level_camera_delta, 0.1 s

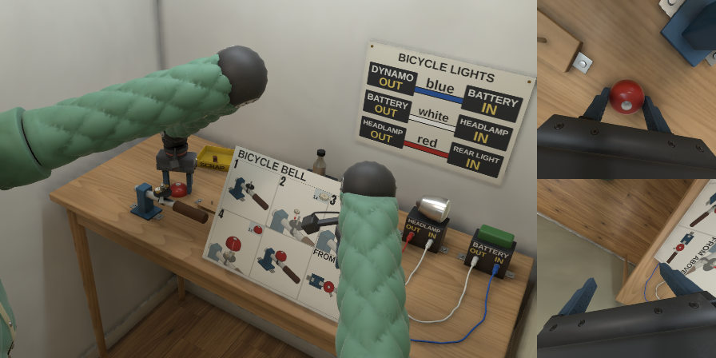R 174 665 683, 0 100 0, -19 0 98, 110. L -237 903 1316, 0 100 0, -99 0 12, 56. Base. Camera 917, 2 55 84, 100 -4 0

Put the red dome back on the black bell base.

R500500500 L500467500500497500490 B500500500
